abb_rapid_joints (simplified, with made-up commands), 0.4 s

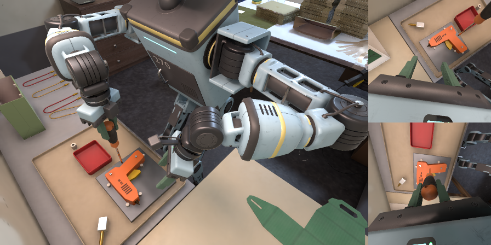R joints 121 -4 -86 77 -84 95 -28, 456 104 243, 0 1 -100, -94 -34 0, 32. L joints 120 84 -94 131 -91 61 2, 427 304 203, 36 -35 -87, -71 -71 -1, 60. Torso joints 425. Base. Camera 606 555 712, -50 -49 -71, -70 71 1
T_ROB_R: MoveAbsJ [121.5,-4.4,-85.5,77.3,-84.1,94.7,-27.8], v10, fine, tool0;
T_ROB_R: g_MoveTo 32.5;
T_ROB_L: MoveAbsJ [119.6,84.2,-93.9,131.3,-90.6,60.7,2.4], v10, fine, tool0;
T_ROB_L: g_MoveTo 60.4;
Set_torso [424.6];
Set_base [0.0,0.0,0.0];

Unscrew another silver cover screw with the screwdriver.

T_ROB_R: MoveAbsJ [122.6,-3.8,-86.7,81.7,-82.3,93.4,26.5], v50, fine, tool0;
T_ROB_R: g_MoveTo 0.8;
T_ROB_L: MoveAbsJ [119.5,84.2,-94.0,131.2,-90.7,60.6,2.3], v10, fine, tool0;
Set_base [-0.1,-0.1,0.0];
